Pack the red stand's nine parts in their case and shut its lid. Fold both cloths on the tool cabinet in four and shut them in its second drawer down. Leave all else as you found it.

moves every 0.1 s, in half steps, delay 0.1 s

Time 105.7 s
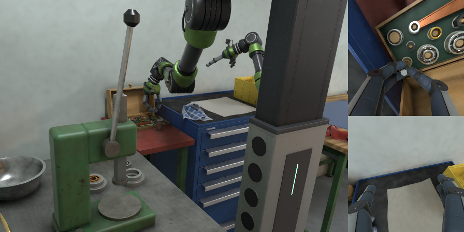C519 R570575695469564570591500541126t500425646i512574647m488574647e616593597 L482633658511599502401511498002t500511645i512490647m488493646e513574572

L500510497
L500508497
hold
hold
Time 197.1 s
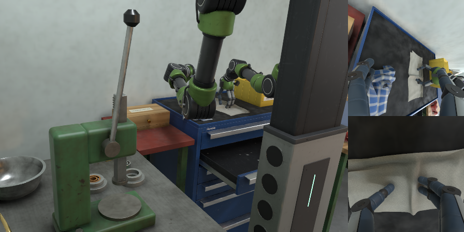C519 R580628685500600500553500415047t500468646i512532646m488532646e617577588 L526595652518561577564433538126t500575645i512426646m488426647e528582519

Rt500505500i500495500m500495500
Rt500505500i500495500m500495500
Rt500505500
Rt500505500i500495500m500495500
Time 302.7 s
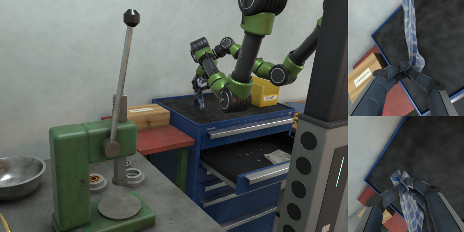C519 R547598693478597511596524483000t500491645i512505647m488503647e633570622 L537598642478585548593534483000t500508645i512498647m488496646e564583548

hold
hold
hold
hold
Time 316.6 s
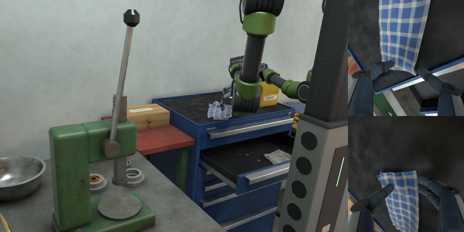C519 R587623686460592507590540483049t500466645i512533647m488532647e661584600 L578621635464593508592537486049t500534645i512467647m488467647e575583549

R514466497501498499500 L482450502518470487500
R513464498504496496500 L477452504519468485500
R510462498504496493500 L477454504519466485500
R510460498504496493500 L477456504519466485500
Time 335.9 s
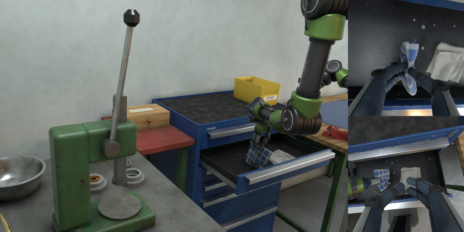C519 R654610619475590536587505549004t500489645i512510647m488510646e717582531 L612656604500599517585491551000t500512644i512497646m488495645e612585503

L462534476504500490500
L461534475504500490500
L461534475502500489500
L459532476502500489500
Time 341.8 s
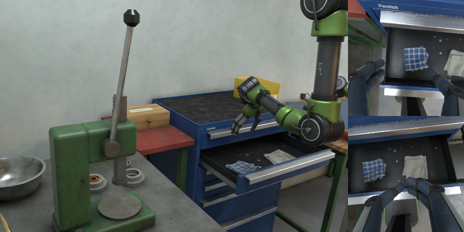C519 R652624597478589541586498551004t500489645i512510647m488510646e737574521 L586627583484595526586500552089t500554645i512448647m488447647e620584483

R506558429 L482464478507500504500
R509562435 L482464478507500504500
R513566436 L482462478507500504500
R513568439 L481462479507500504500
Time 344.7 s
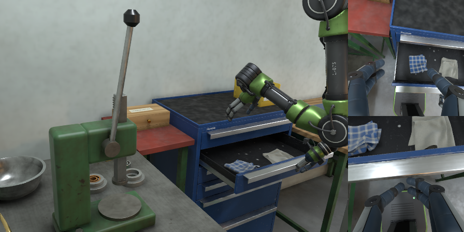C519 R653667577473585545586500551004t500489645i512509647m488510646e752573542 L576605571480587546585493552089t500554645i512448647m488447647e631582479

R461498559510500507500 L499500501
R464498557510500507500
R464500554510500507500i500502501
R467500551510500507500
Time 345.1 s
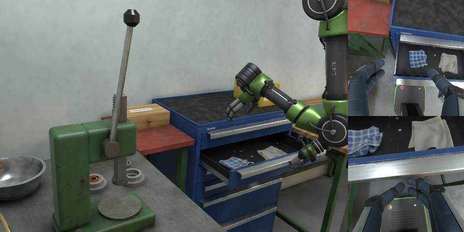C519 R647668585470582550586500551004t500489645i512509646m488510646e745576537 L576605571480587546585493552089t500554645i512448647m488447647e631582479

R468500549510500507500
R469500548510500507500
R468500549512500505500
R468500549512500505500
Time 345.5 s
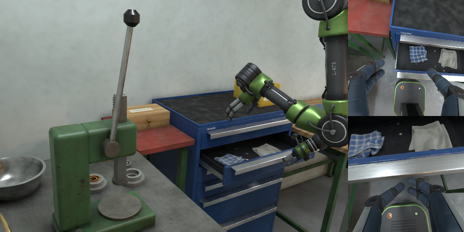C519 R642668593467578554586501551004t500489645i512510647m488510646e738578536 L576605571480587546585493552089t500554645i512448647m488447647e631582479

R468500549510500507500
R469500548510500507500
R469500548510500507500
R468500549512500505500
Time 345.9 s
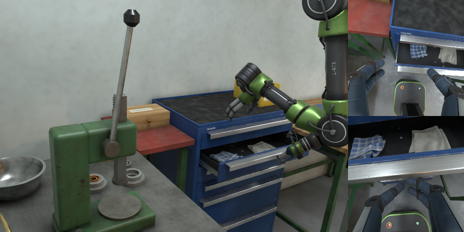C519 R638668601465574558586500551004t500489645i512510647m488510646e732580537 L576605571480587546585493552089t500554645i512448647m488447647e631582479

R469500551512500505500
R469500551510500507500
R469500548510500507500
R469500548510500507500
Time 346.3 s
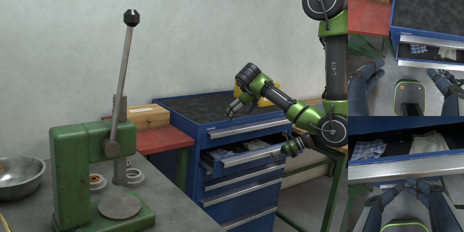C519 R633668608463569562586500552004t500489645i512510647m488510646e726582540 L576605571480587546585493552089t500554645i512448647m488447647e631582479

R469500548512500505500
R468500549512500505500
R469500548510500507500
R469500548510500507500i500502501
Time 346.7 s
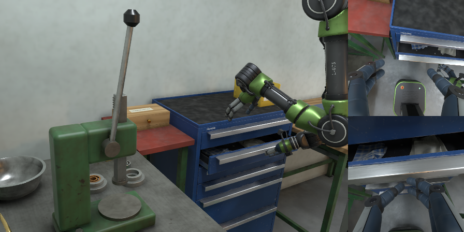C519 R628668616460564566586500551004t500489645i512510646m488510646e720584543 L576605571480587546585493552089t500554645i512448647m488447647e631582479

R469500548510500507500
R469500548510500507500
R468500549510500507500
R469500548510500507500
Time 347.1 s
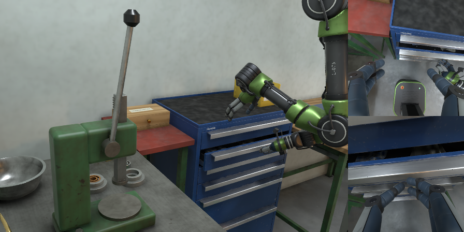C519 R624669624458559569586500551004t500489645i512510646m488510646e714585548 L576605571480587546585493552089t500554645i512448647m488447647e631582479

R473500541510500504500
R479500532507500504500
R487500520
hold
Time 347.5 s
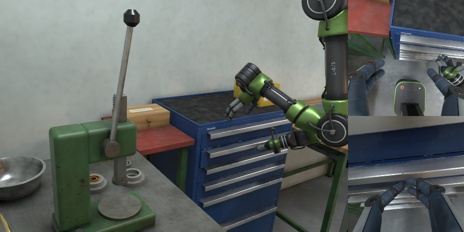C519 R619668631457554572586500551005t500489645i512511647m488510646e708585553 L575605571480587546585493552089t500554645i512448647m488447647e631582479

Ri500499499
hold
hold
hold
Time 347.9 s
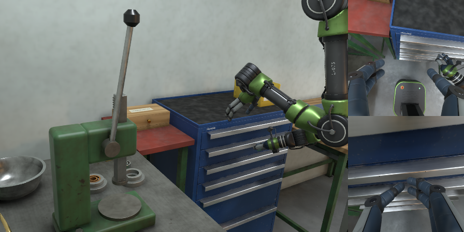C519 R618669632456553573586500551005t500489645i512510647m488510646e707585554 L575605571480587546585493552089t500554645i512448647m488447647e631582479

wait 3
R500500500
R499500504
R497500506
R496498507
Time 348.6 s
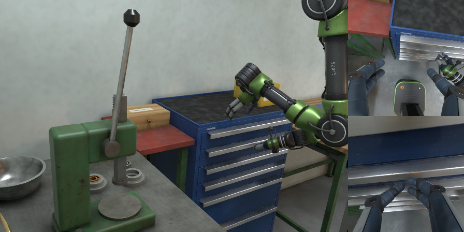C519 R618669632456553573586500551004t500489645i512510646m488510646e707585554 L576605571480587546585493552089t500554645i512448647m488447647e631582479

R495498506501498499500
R493498507i500501501
hold
hold
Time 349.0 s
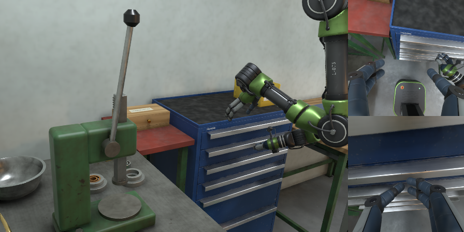C519 R618669633456553573586500552004t500489645i512510646m488510646e706585555 L576605571480587546585493552089t500554645i512448647m488447647e631582479

Ri500501502
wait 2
R501496496t500491500i500511502m500509500 Lt500508500i500492500m500492500
R511492483t500483500i500521501m500518500 Lt500517500i500484500m500485500
R524486462500500500500t500476500i500528500m500523500 Lt500519501i500484501m500485501
R539478443499500499500t500473500i500532499m500526500 Lt500513500i500489500
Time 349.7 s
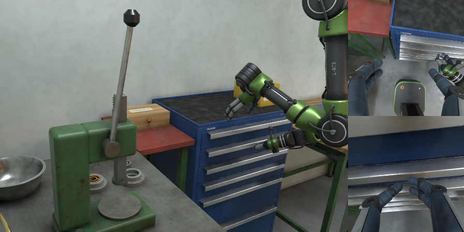C519 R618668632456553573585500552018t500481646i512517647m488517646e707585554 L576605571480587546585493552104t500561646i512440647m488440647e631582479

R547464437494500497500t500473500i500528499m500529500 Lt500506500i500492500m500492500
R553454440491500495500t500472500i500527500m500530500 Li500496499
R556446446488500495500t500472500i500524500m500525500
R555444450487500493500t500477499i500518500m500520500
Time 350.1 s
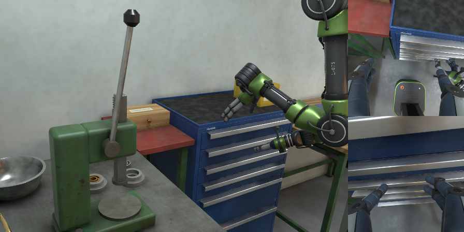C519 R625664623457556571585500552085t500449646i512552647m488550647e717584545 L575605571480587546585493552126t500575646i512427647m488427647e631582479

R555442450486500492500t500486499i500512500 Li500499500
R553442451487502491500t500493499i500508499m500510499
R545450457488502492500
R537460466491502495500
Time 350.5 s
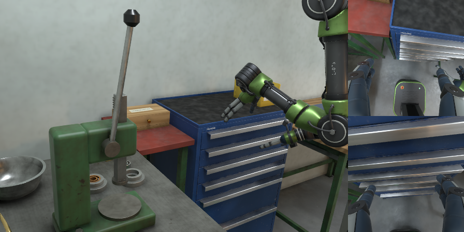C519 R633655615459563566585500552126t500426645i512572647m488570647e728581535 L576605571480587546585493552126t500575646i512426647m488426647e631582479

R523474478494500497500i500501500
hold
hold
hold
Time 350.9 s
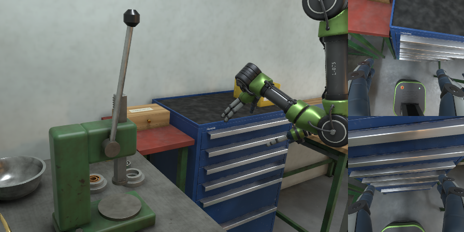C519 R638650610461566564586500552126t500425645i512574646m488574646e733579530 L576605571480587546585493552126t500575646i512426647m488426647e631582479

hold
hold
hold
hold
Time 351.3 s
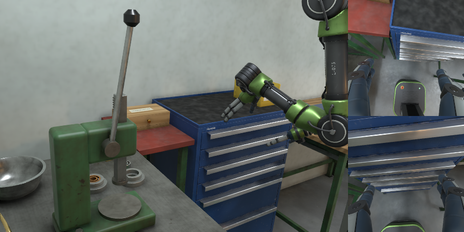C519 R638650610461566564585500552126t500425645i512574647m488574646e733578530 L576605571480587546585493552126t500575646i512426647m488426647e631582479

hold
hold
hold
hold
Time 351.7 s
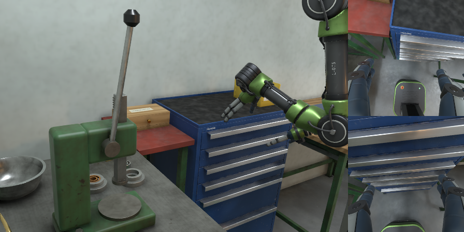C519 R638650610461566564585500552126t500425645i512574647m488574646e733578530 L576605571480587546585493552126t500575646i512426647m488426647e631582479

hold
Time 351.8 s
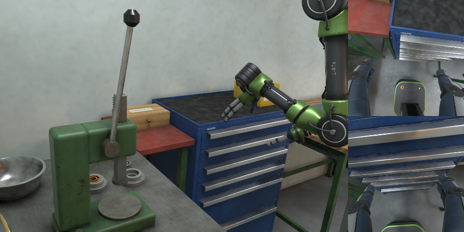C519 R638650610461566564585500552126t500425645i512574647m488574646e733578530 L576605571480587546585493552126t500575646i512426647m488426647e631582479

hold
hold
hold
hold
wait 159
done
